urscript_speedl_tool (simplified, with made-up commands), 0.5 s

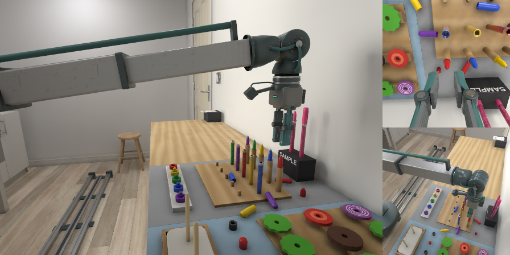R 235 157 545, -1 100 0, -17 0 98, 22. Base. Camera 1141, 0 22 98, 100 2 0

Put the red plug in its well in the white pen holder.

speedl(in_tool([-0.085, -0.034, 0.179, 0.00, 0.00, 0.00]), a=5)
rq_move(197)
set_base([0.000, 0.000, 0.000])
